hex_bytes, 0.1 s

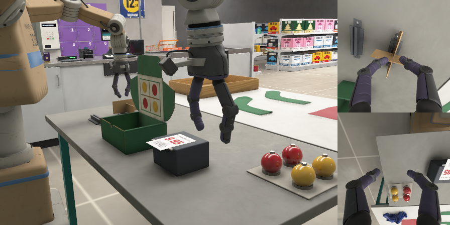R 72 166 533, 8 100 4, -45 -1 89, 62, tips 0 -40 146, 0 39 146. L -213 255 1381, 0 100 0, 61 0 79, 25, tips 0 21 146, 0 -21 147. Base. Camera 358, -1 24 97, 100 3 0

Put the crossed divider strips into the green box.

80080080080080080082580080080080080080080D80F8008018008CFCC8800800800800800800800800800
